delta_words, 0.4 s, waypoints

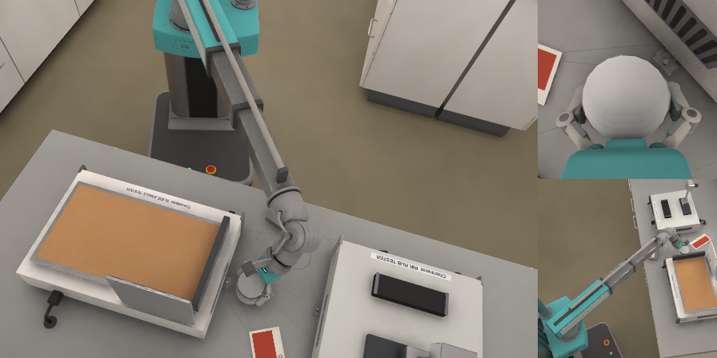R 49 981 306, -53 77 -36, -56 0 83, 70. Camera 1010, 8 85 53, 100 -10 0

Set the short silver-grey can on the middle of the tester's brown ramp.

R left 4 down 1 near 3 close 17
